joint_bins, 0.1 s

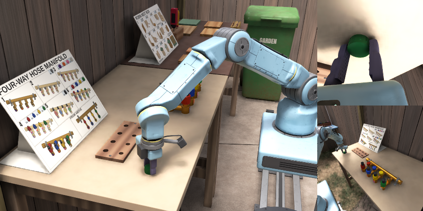R joints -44 54 8 71 -26 64 -9, 489 477 18, 1 1 -100, -70 71 0, 33. Torso joints 493. Camera 204 1311 662, 27 -86 -44, -95 -30 0

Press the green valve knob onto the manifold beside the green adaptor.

128 127 128 128 128 130 127 79 128
